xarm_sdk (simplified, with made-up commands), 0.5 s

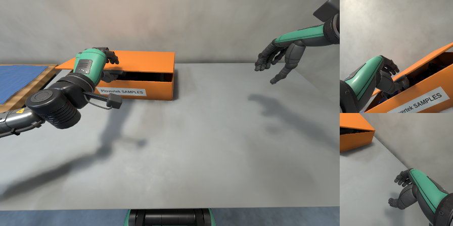R 504 -299 162, -1 0 -100, 99 14 -1, 52, tips 14 14 124, 21 80 125, 4 80 125, -13 81 121, -28 83 109. L 548 186 150, 76 -5 -65, -64 5 -76, 28, tips 15 -26 124, 21 -68 125, 4 -68 125, -12 -70 122, -27 -71 109. Base. Head 0 38. Camera 198 0 368, 60 0 -80, 0 -100 0
right.set_servo_cartesian([503.9, -298.8, 162.1, -179.3, 0.1, 98.1])
right.set_gripper_position(457)
right.move_thumb(14.4, 13.6, 124.3)
right.move_index(21.1, 80.3, 125.3)
right.move_middle(3.8, 80.2, 125.3)
right.move_ring(-12.7, 80.7, 121.3)
right.move_little(-28.0, 82.9, 109.5)
left.set_servo_cartesian([547.6, 186.1, 150.1, -130.2, 0.3, -94.2])
left.set_gripper_position(246)
left.move_thumb(14.7, -25.5, 124.2)
left.move_index(20.5, -68.3, 125.0)
left.move_middle(4.2, -68.4, 125.4)
left.move_ring(-12.4, -69.7, 122.0)
left.move_little(-27.3, -71.3, 109.1)
base.move(0.0, 0.0, 0.0)
head.move(0.0, 38.1)

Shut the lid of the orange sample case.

right.set_servo_cartesian([503.7, -299.0, 162.2, -179.2, 0.1, 98.1])
right.set_gripper_position(455)
right.move_thumb(14.5, 13.4, 124.3)
right.move_index(21.0, 80.5, 125.3)
right.move_middle(3.8, 80.7, 125.3)
right.move_ring(-12.7, 80.9, 121.3)
right.move_little(-27.9, 82.8, 109.5)
left.set_servo_cartesian([545.8, 186.7, 131.0, -130.3, 0.3, -94.2])
left.set_gripper_position(239)
left.move_thumb(14.2, -26.6, 124.2)
left.move_middle(4.3, -68.2, 125.1)
left.move_ring(-12.4, -70.3, 122.0)
left.move_little(-27.7, -71.5, 109.2)
base.move(0.0, 0.2, 0.0)
head.move(0.1, 38.1)
